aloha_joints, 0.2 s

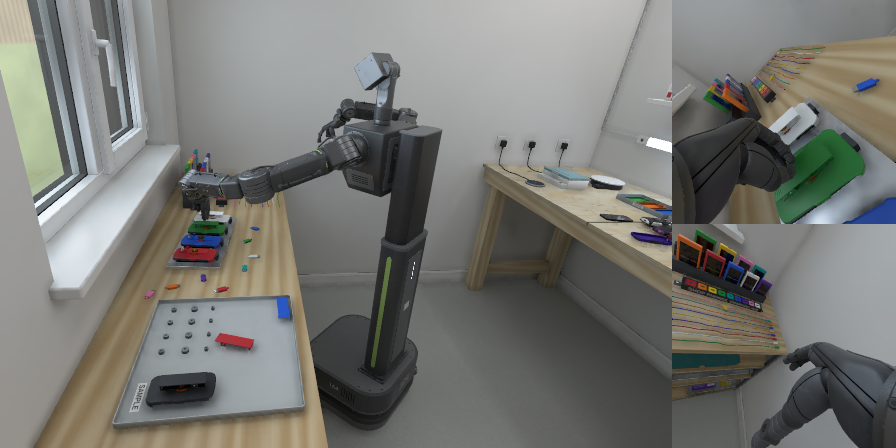R joints 102 73 -91 126 69 -75 56, 481 -266 1082, 0 -1 -100, 100 0 0, 81, tips 13 -11 103, 20 90 104, 5 89 105, -8 34 55, -18 33 50. L joints 50 66 -58 70 109 -58 -61, 535 426 878, 0 0 -100, -66 75 0, 0, tips 13 -35 103, 19 -47 104, 5 -47 104, -8 -34 54, -18 -33 49. Torso joints 738. Base. Camera -638 1288 1525, 50 -76 -42, -81 -58 8
[0.870, 1.150, -1.012, 1.218, 1.909, -1.006, -1.058, 0.00, 0.013, -0.035, 0.103, 0.019, -0.047, 0.104, 0.005, -0.047, 0.104, -0.008, -0.034, 0.054, -0.018, -0.033, 0.049, 1.783, 1.265, -1.588, 2.195, 1.201, -1.305, 0.974, 1.00, 0.013, -0.011, 0.103, 0.020, 0.090, 0.104, 0.005, 0.089, 0.105, -0.008, 0.034, 0.055, -0.018, 0.033, 0.050, 0.738, 0.000, 0.000, 0.000]

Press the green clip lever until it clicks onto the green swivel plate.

[0.863, 1.144, -1.012, 1.209, 1.911, -1.000, -1.066, 0.06, 0.012, -0.030, 0.104, 0.020, -0.049, 0.105, 0.005, -0.049, 0.105, -0.008, -0.034, 0.056, -0.018, -0.033, 0.049, 1.783, 1.265, -1.588, 2.195, 1.201, -1.305, 0.974, 0.99, 0.013, -0.011, 0.103, 0.020, 0.090, 0.104, 0.005, 0.089, 0.105, -0.008, 0.034, 0.055, -0.018, 0.033, 0.050, 0.738, 0.000, 0.000, 0.000]
